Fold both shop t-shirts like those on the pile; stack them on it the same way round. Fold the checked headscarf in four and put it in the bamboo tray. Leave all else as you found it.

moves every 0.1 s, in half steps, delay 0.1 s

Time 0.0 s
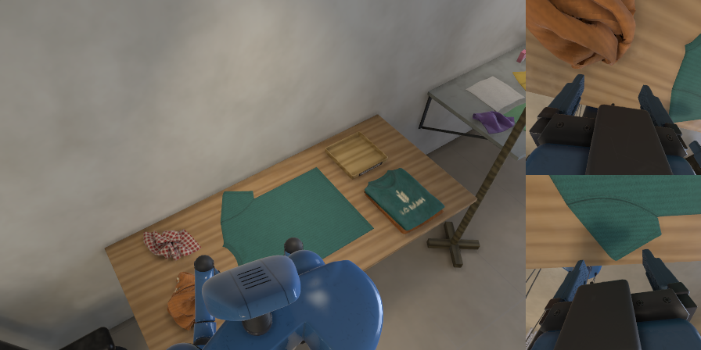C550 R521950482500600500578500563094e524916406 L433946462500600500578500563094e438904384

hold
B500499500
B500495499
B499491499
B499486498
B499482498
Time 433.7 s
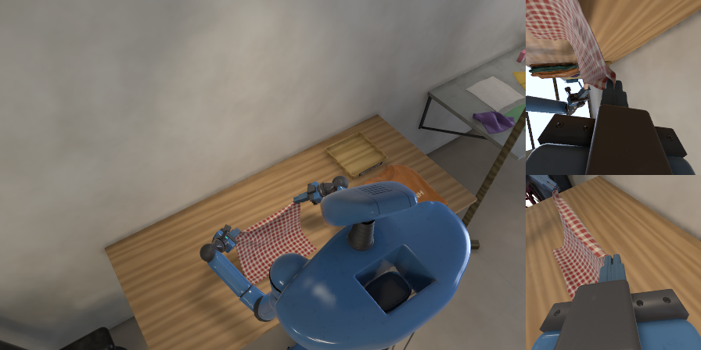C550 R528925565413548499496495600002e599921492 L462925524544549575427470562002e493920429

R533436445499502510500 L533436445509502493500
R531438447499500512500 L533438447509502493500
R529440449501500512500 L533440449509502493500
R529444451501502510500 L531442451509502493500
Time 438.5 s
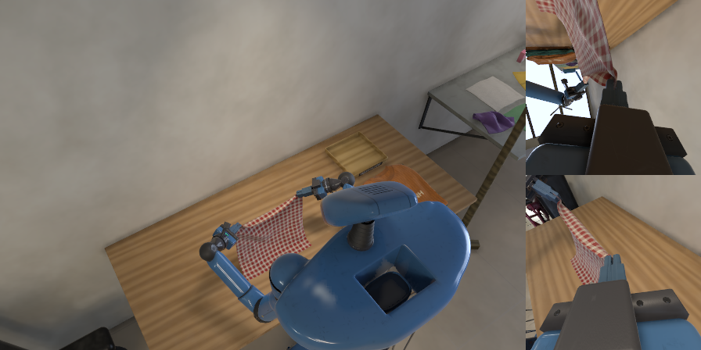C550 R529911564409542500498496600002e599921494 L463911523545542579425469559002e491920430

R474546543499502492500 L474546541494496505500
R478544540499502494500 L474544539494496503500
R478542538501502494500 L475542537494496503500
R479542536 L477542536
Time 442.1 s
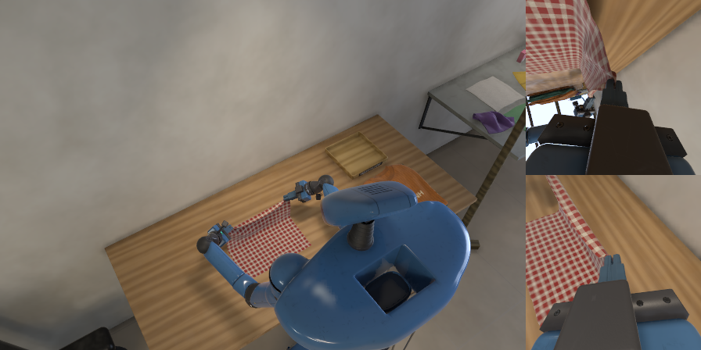C550 R517945583418557505489476597002e592916506 L450945541537557573437457565002e484914441

R519498466522488496500 L519500464504512516500
R521500464522486496500 L518500462504512518500
R520502462524484496500 L520502460506516520500
R520506462524484494500 L522506460506516520500
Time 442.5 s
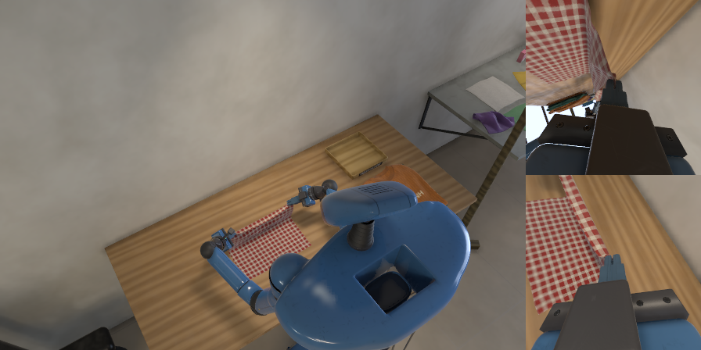C550 R521945575419559506478461590002e595919498 L455945533536559572450447568002e489918435

R522512460523482492500 L522512460506516522500
R524516457525482492500 L522516458504518522500
R524518457527482493500 L522520458504518522500
R522522460527480493500 L522524458506518522500
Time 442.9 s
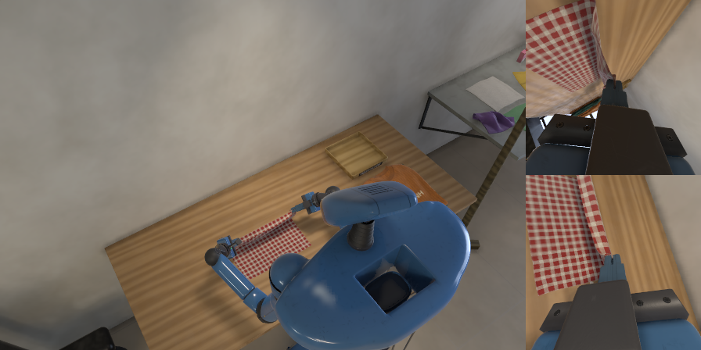C550 R526948566422562507465447577002e598922489 L459948524535562570469437571002e495921429

R522524462525480492500 L520526458506518522500
R522524462525482492500 L520526460504518522500
R521528464523482492500 L518528462502518522500
R519530466521482492500 L519532464504516520500
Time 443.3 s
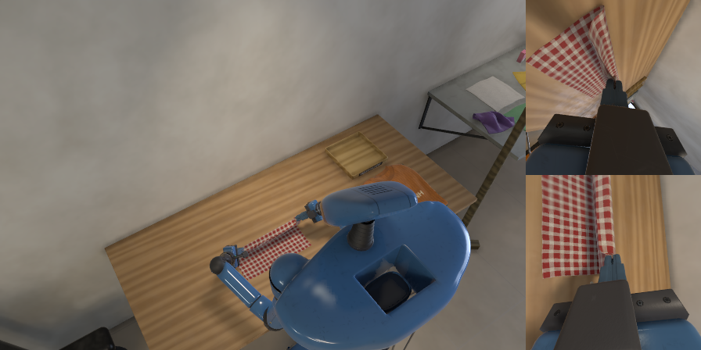C550 R531953557424565509451435559002e602924479 L464954515534565568490431572002e502923422

R519530470521482492500 L517536468504516518500
R517532472521484492500 L515536470502516518500
R516534474519484492500 L513536473502514516500
R514534477517486492500 L512534477503512514500
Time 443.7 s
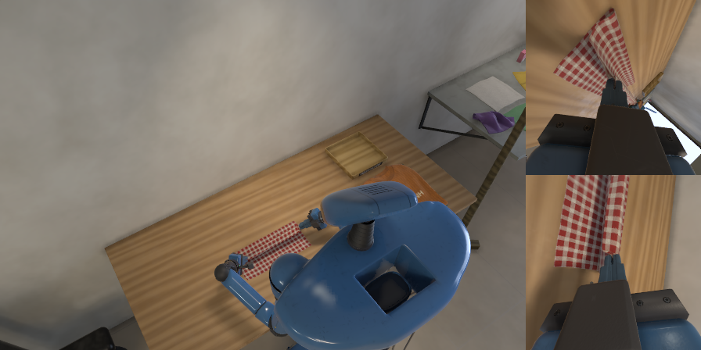C550 R535960551427568510440431540002e605925471 L468961508533568565509429570002e507925417

R512534481516488494500 L510534481501510512500
R510532483514488495500 L509532485501508510500
R511534485510490495500 L509532485501508508500
R509534485508490495500 L507532487501506508500
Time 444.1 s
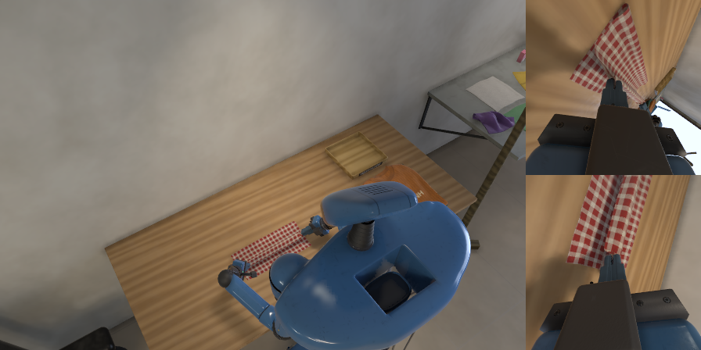C550 R537968546429570510434430526002e606925466 L470969504532570564520429568002e510925414

R507534487508492495500 L505530489501506508500
R507532489508492497500 L505528491501506506500
R507530491508492497500 L505526493500504504500
R505528493508494497500 L505524493500504504500
